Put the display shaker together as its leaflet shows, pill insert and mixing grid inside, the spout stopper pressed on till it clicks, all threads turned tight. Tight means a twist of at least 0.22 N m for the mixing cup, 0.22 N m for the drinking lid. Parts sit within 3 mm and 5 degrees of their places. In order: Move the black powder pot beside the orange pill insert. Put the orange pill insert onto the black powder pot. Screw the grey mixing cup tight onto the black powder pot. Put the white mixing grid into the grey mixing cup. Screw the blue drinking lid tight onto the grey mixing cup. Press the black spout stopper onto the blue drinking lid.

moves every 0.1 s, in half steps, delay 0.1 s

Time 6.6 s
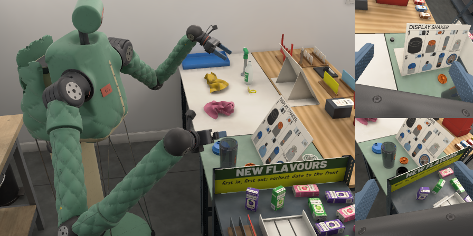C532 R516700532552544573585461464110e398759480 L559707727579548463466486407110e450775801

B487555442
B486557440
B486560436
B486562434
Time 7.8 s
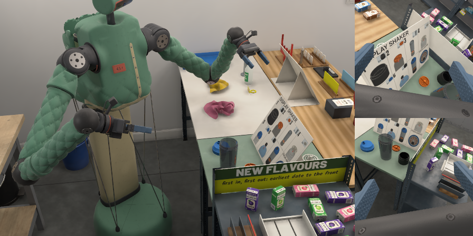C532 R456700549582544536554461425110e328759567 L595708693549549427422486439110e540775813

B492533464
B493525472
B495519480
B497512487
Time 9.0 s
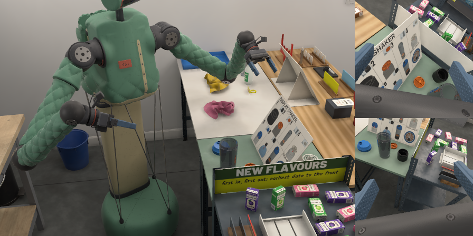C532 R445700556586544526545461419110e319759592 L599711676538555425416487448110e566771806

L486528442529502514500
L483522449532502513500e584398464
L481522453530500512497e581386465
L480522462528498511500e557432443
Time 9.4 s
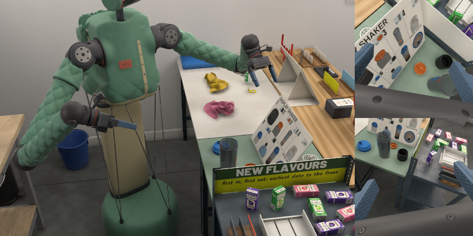C532 R446700556586544526545461419110e319759592 L596718662531574440416491446110e584752800

L477524464528498511500e535486408
L472522459526500510500e524510395
L471524457527498508500e519512392
L457536449531496506500e513518374
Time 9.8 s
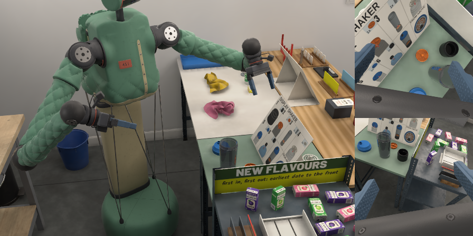C532 R446700556586544526545461420110e318759592 L592724654525587457418496443107e593744785

L439550436536494506497e508520358
L428558432533494502500e515488378
L429562435526496498500e525450413
L432570441519500499500e527436430
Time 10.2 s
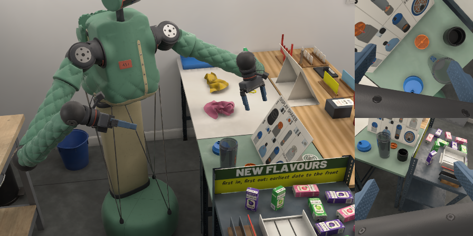C532 R446700556586544526545461419110e318759592 L579736640525595481420509440104e596745760

L437574444512502500500e522440436
L440580444507506499500e519444442
L446584445502508501500e508464445
L454592447498512503500e493508455
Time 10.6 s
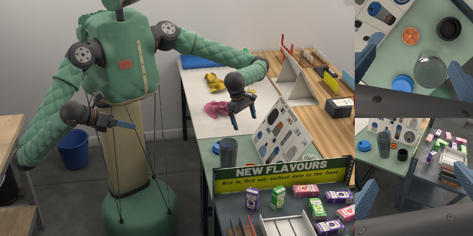C532 R445700556586544526545461419110e318759592 L566753627526596489419516443104e601731746

L462596449496516507500
L469604449494520510500
L479606452491520511500
L488606459490520513500
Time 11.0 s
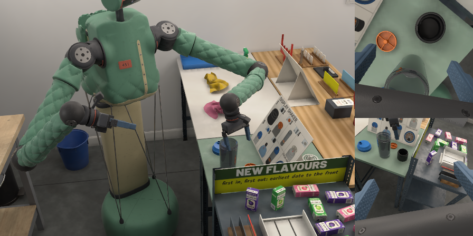C532 R445700556586544526545461419110e318759592 L558774615520597485412511453104e598735739

L497606464492520514500
L504590472496514511500
L504574481498510508500
L504552489
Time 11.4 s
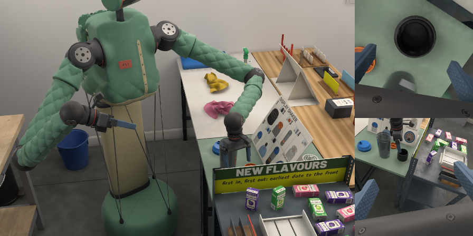C532 R445700556586544526545461419110e318759592 L558796607509598480407502464104e594745738

L502532497499502502500
L503512499
hold
hold
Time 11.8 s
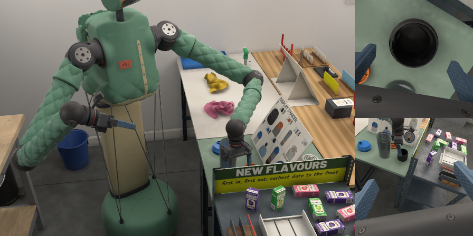C532 R445700556586544526545461419110e318759592 L558802606508598480406500466104e592748738

hold
hold
hold
L500494504
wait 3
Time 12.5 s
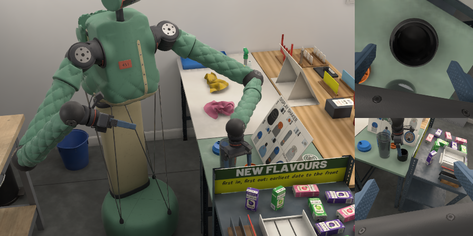C532 R445700556586544526545461419110e318759592 L558802606508598480406500465104e592748738

L503506499
L505518496
L504530493
L505536491
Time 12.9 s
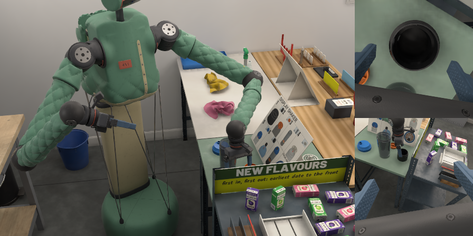C532 R445700556586544526545461419110e318759592 L559805605508598480406500465104e592748738

L505540491
L504536493
L502526497
L503516499
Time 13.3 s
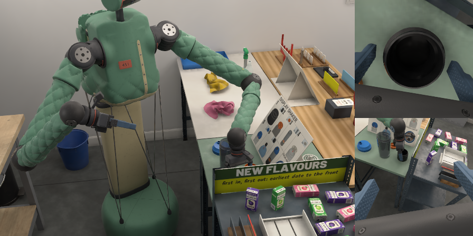C532 R445700556586544526545461419110e318759592 L559813603508598480406500466104e590752736

L502508501
hold
hold
L501498503500500500468
hold
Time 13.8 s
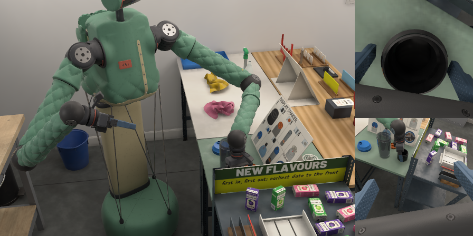C532 R445700556586544526545461419110e318759592 L560815603508598480406500465104e589753736

hold
L499496502
hold
hold
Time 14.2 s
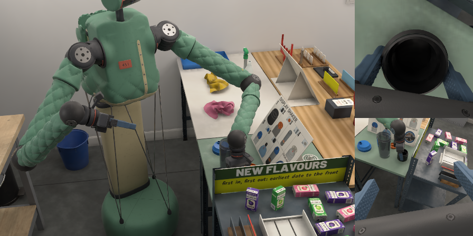C532 R445700556586544526545461419110e318759592 L560815603508598480406500466079e589753736

hold
L501496503500500500504
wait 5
L501486503
L501468503
L510442506498494499500
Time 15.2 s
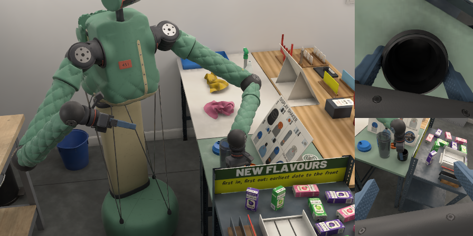C532 R445700556586544526545461419110e318759592 L560814603508598480406500466079e589752736

L523422515498486499500
L544418536496478500500e524464527
L558424555494474499500
L565438577494474499500
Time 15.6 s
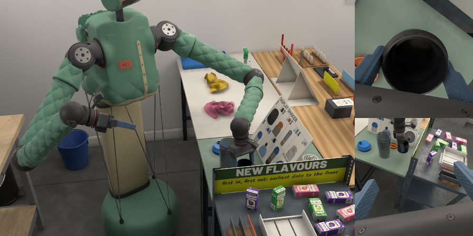C532 R445700556586544526545461419110e318759592 L567798608511597478411500454079e593746740

L559456592496476500500
L546476603496480500500
L533492610498484499500
L515512613502486501500
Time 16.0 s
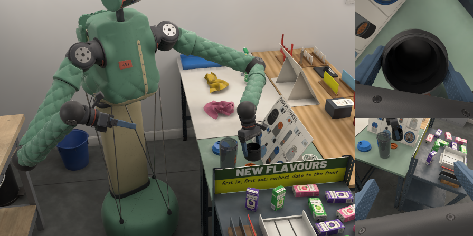C532 R445700556586544526545461419110e318759592 L578790628516596477420499440079e599738760

L500528612503488502500
L487546605505490503500
L480558590507492504500e494488552
L479566562507492504500
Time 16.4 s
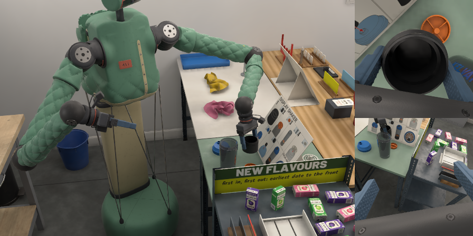C532 R445700556586544526545461419110e318759592 L578798651516597481425499433079e599731782

L484566537503494502500
L489556517502496501500
L497538505
L499528502
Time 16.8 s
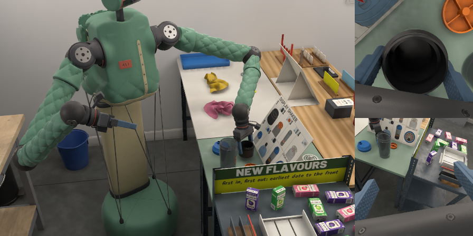C532 R445700556586544526545461419110e318759592 L575811657515598484428500430079e597733787

L499518502
L497508501
hold
hold
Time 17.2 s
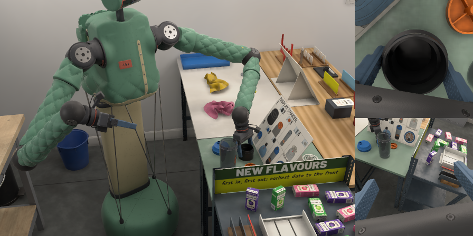C532 R445700556586544526545461420110e318759592 L575815657515598484428500430079e596735786

L499496502
hold
hold
L497496501
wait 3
L500496500500500500523
hold
L499498502
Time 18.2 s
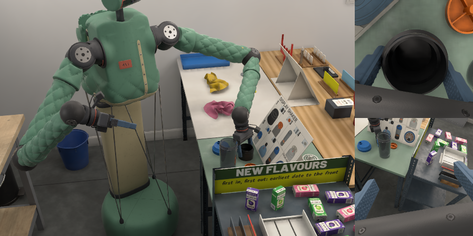C532 R445700556586544526545461419110e318759592 L575815657515598484428500430080e596735786

hold
hold
hold
L497482501
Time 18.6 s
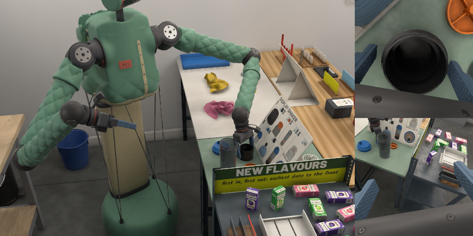C532 R445700556586544526545461419110e318759592 L575815657515598484428500430102e596735786

L497464501
L499436502
L500418500501506498500
L502422488499530493500
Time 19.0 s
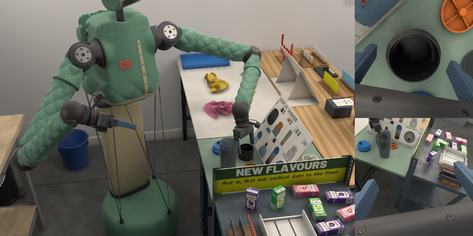C532 R445700556586544526545461419110e318759592 L575806657515598484428500431102e597732787

L506440473499554486477e511478483
L510466462499566486500e510486474
L514486450500572488460
L511510442497576498474
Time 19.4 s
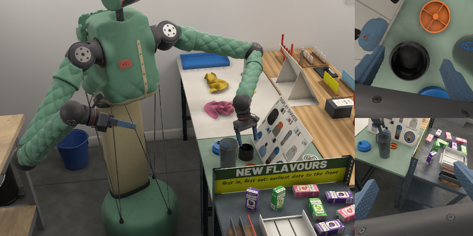C532 R445700556586544526545461419110e318759592 L577795651516596477407507465070e600726785

L508524440493572508474
L503536449491562511500
L500540459489552512500
L498534474491536509500
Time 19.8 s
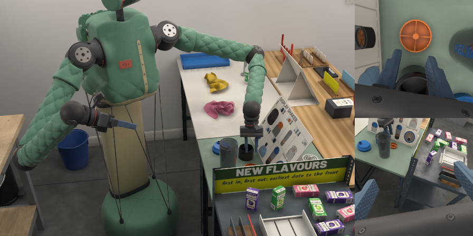C532 R445700556586544526545461419110e318759592 L579802639497595469401502514035e600729780

L497522485494520503500
L496510495496508500500
hold
hold
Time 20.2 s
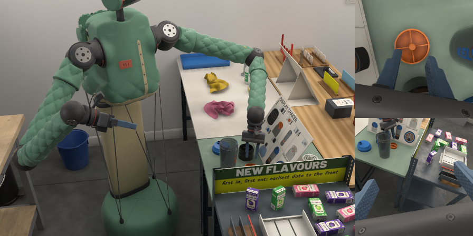C532 R445700556586544526545461419110e318759592 L578806635490594466404500527035e599731778

L500496500500500500500
hold
L498500499
L497510496
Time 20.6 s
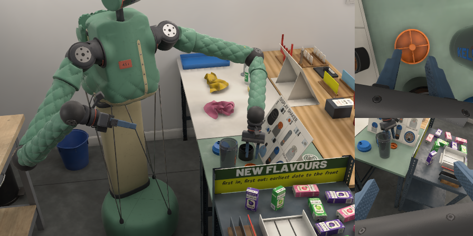C532 R445700556586544526545461419110e318759592 L578806635490594466404500527035e599731778

L498520492
L498532487
L497540485
L496534486
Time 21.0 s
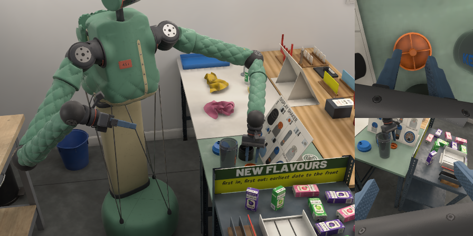C532 R445700556586544526545461419110e318759592 L578812633490594466404500527035e599734775

L496524491
L497512496
hold
hold
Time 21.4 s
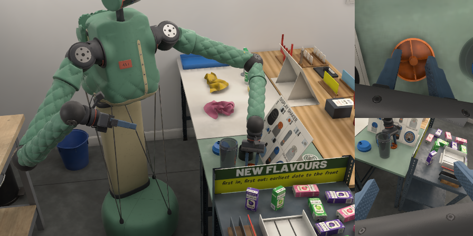C532 R445700556586544526545461419110e318759592 L578817631490594466404500527035e598738773

L499496502500500500473
hold
hold
hold
hold
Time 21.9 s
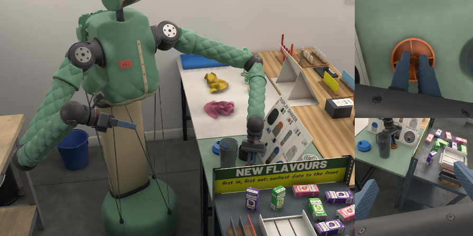C532 R445700556586544526545461419110e318759592 L578817631490594466404500527011e598738773

hold
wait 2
L499486502500500500497
L498470503
L504448509502490497500
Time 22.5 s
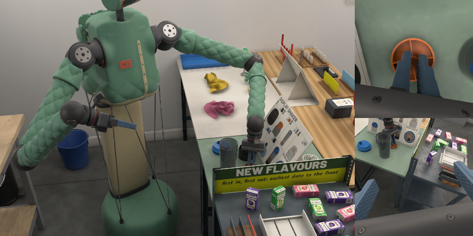C532 R445700556586544526545461419110e318759592 L578816631490594466404500527010e598737773

L511428517503480495500e510470506
L511412534505466491500
L505408553504454489500
L483420568504444489500
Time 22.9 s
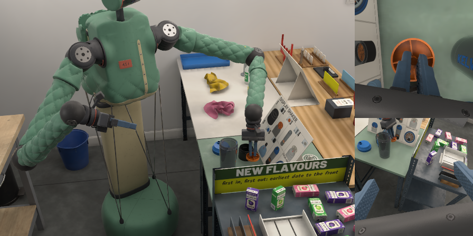C532 R445700556586544526545461419110e318759592 L580800636501595468400504509010e600731777

L464440576504438493500
L452470574498436499500
L450500566493438505500
L466518550492446507500
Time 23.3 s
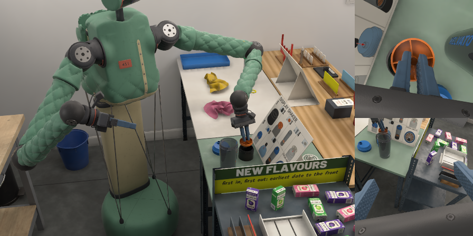C532 R445700556586544526545461419110e318759592 L572790652518594472407507463010e600725786

L486526533492458507500
L499526518493472505500
L505518507496484503500
L504508505499492502500
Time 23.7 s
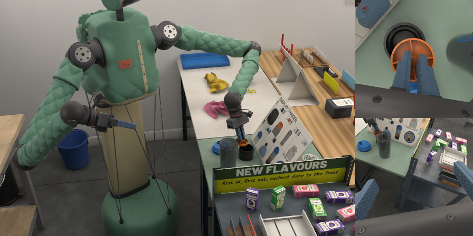C532 R445700556586544526545461419110e318759592 L570796658522594472421501439010e598727792

hold
hold
hold
L511502497
L524510495
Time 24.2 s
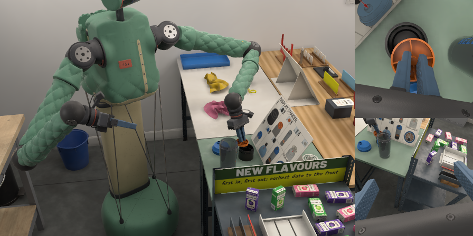C532 R445700556586544526545461419110e318759592 L570796658522594473422500437010e598727792

L526520494e503504490
L521526496
L511528497
L502528501
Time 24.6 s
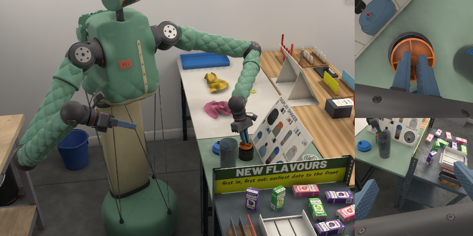C532 R445700556586544526545461419110e318759592 L575801657522594473422500437010e598727791

L498526503
L497520501
L497510501
hold
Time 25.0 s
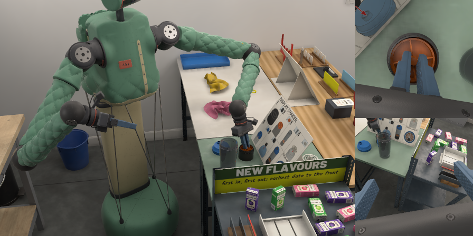C532 R445700556586544526545461419110e318759592 L576807657522594473422500437010e597730791

hold
L499498502500500500516
hold
hold
hold
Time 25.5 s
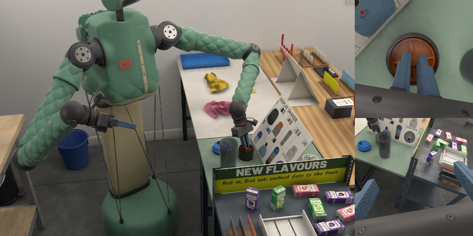C532 R445700556586544526545461419110e318759592 L576807657522594473422500437010e597730791

hold
hold
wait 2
L497482501
L497462501
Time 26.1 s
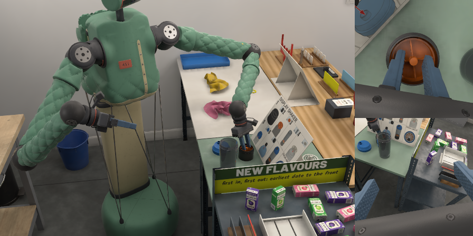C532 R445700556586544526545461419110e318759592 L576807657522594473422500437026e597730791

L498432499498490503500
L497406496497478510530
L490388490495462518500
L479382479493450521540e512490466
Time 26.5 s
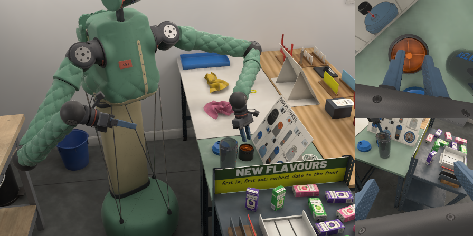C532 R445700556586544526545461419110e318759592 L575791656520594474430495429028e598726791

L459394463496446523540
L440408448502444522540
L420436435511444522531
L411464430519446524500
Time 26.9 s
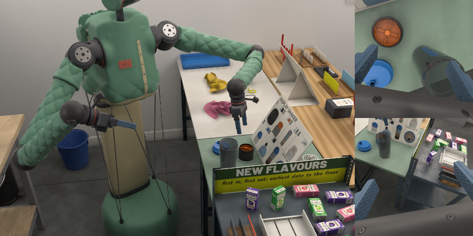C532 R445700556586544526545461419110e318759592 L565770647514597480466486407109e600728780

L419496439521452523500
L436516455519456520500e482540389
L458522477514468512500e492512432
L481520494508480507500e499498465
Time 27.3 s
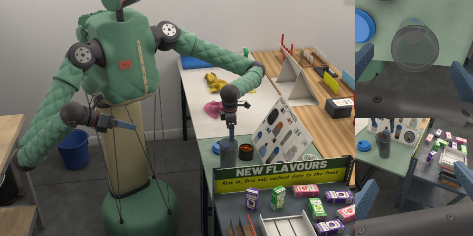C532 R445700556586544526545461419110e319759592 L550770635503600497502497400110e597741752

L495512502504490505500e500500484
hold
hold
hold
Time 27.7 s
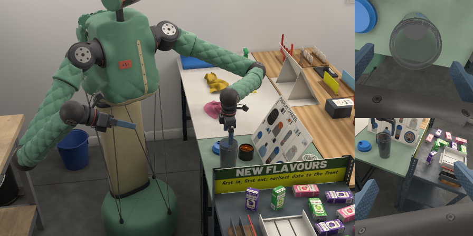C532 R445700556586544526545461419110e318759592 L548773634500600501508501400110e597740748

hold
hold
L501500503
hold
L500498504
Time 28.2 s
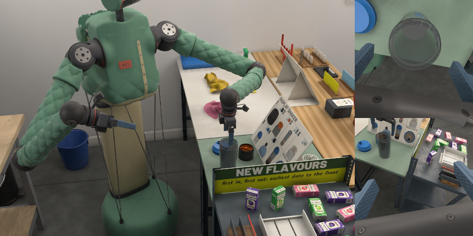C532 R445700556586544526545461419110e318759592 L548773634500600500508500400110e597740748

hold
hold
L502508501
L502522501
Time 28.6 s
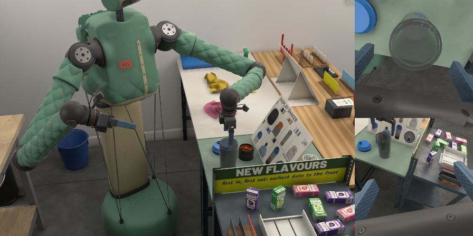C532 R445700556586544526545461419110e318759592 L548773634500600500508500400110e597740748

L502534501
L502542501
L502544501
L501540503
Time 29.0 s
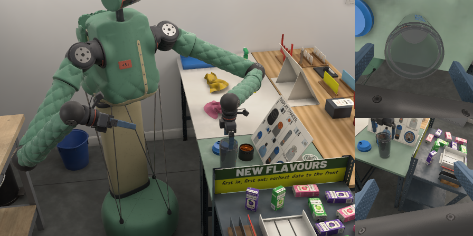C532 R445700556586544526545461419110e318759592 L549780634500600501508501400110e596743749

L501532503
L500522504
L499510502
hold
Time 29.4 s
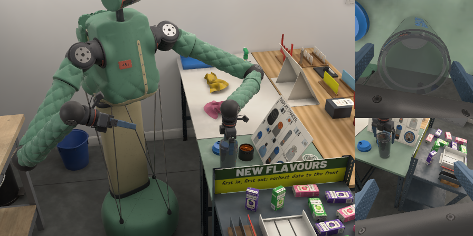C532 R445700556586544526545461419110e318759592 L549788634500600501508501400110e595745751

hold
L501496503498500499475
hold
hold
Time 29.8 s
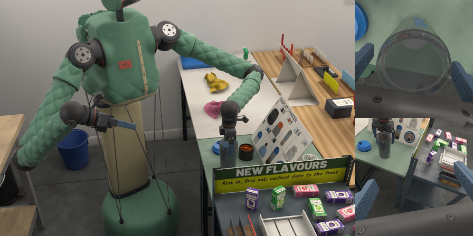C532 R445700556586544526545461419110e318759592 L549788634500600500508500400106e595745751

L499498502
hold
hold
R510504510 L499484502
R523512520502500501500 L501468503499498502500
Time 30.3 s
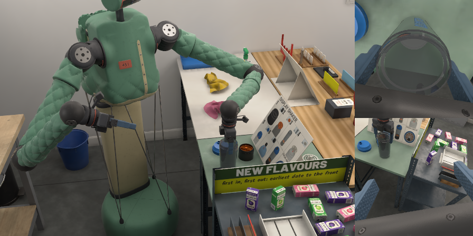C532 R445700556586544526545461419110e318759592 L549788634501600500508500400091e595745751

R545528534505498503500 L510444510499486502500
R564538545507496504500 L520424522500472500500
R581548556512494507500 L538414539498458499500
R586552564516494509500e570534498 L553416552500448500500
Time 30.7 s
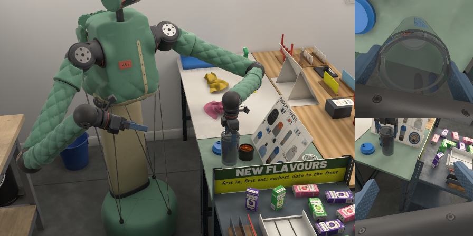C532 R457708564584545530547466419110e323762592 L552775637500600500523499403091e597742752

R586554568516496509500e572536501 L564430566502446501500
R584554567515496510500e570532502 L570446571502444501500
R582554566513496510500e570530502 L569472568502438501500
R581554568513494510500e572530506 L561496559501434498500
